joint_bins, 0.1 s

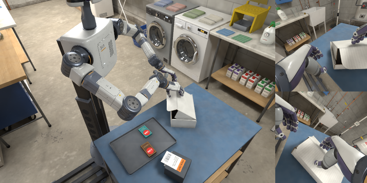R joints 61 9 -94 91 17 -57 67, 513 142 968, 15 9 -98, 81 55 18, 58, tips 15 10 124, 21 83 125, 4 83 126, -12 84 122, -27 86 109. L joints 2 62 -41 120 3 -52 109, 455 278 933, 25 -38 -89, -84 -54 0, 40, tips 15 -19 124, 20 -74 125, 4 -74 125, -12 -74 122, -27 -76 109. Torso joints 862. Base. Camera 651 -788 1860, -30 67 -68, 93 36 -5

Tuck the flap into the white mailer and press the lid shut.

128 128 128 128 128 128 128 156 127 127 129 128 128 128 128 128 128 128 128 128 128 128 128 140 131 122 121 153 134 106 106 128 128 128 128 128 128 128 128 128 128 128 128 128 128 128 128 128 128 128
